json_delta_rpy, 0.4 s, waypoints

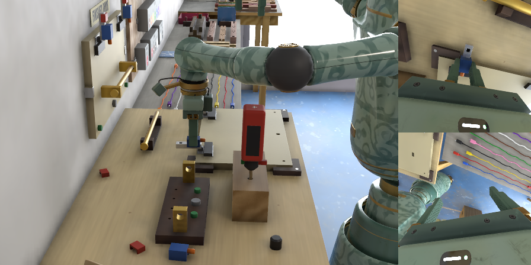R 435 -344 281, 0 1 -100, 57 -82 -1, 110. L 572 159 51, 1 0 -100, 4 -100 0, 23. Base. Camera 474 1430 593, 6 -92 -38, -100 -7 0

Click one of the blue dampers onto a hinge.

{"right": {"position": {"x": 2.8, "y": 0.1, "z": -0.7}, "rotation": {"roll": 0.0, "pitch": 0.2, "yaw": 0.0}}, "left": {"position": {"x": -0.6, "y": -0.1, "z": -11.5}, "rotation": {"roll": 0.1, "pitch": 0.4, "yaw": -0.9}, "grip": 0.12}, "base": {"forward": 0.0, "left": -0.1, "turn_left": 0.0}}
